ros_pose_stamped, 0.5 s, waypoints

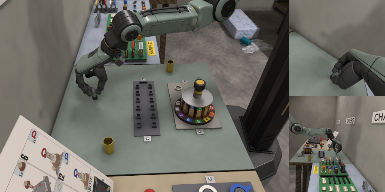R 699 385 60, 0 0 -100, 100 9 0, 9, tips 20 42 148, 31 70 150, 8 71 149, -13 50 68. Camera 454 967 572, 9 -74 -66, -99 -12 1
pose: {position: {x: 0.6995, y: 0.3854, z: 0.0596}, orientation: {x: 0.676, y: 0.737, z: 0.000, w: 0.001}}
gripper: {position: 0.0088}
thumb: {thumb_x: 0.0199, thumb_y: 0.0421, thumb_z: 0.1479}
index: {index_x: 0.0306, index_y: 0.0696, index_z: 0.1496}
middle: {middle_x: 0.0080, middle_y: 0.0705, middle_z: 0.1495}
ring: {ring_x: -0.0133, ring_y: 0.0502, ring_z: 0.0684}

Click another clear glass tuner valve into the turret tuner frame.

pose: {position: {x: 0.6018, y: 0.3494, z: 0.0724}, orientation: {x: 0.676, y: 0.737, z: -0.001, w: 0.001}}
gripper: {position: 0.0000}
thumb: {thumb_x: 0.0208, thumb_y: 0.0562, thumb_z: 0.1434}
index: {index_x: 0.0290, index_y: 0.0623, index_z: 0.1473}
middle: {middle_x: 0.0074, middle_y: 0.0634, middle_z: 0.1464}
ring: {ring_x: -0.0133, ring_y: 0.0509, ring_z: 0.0673}
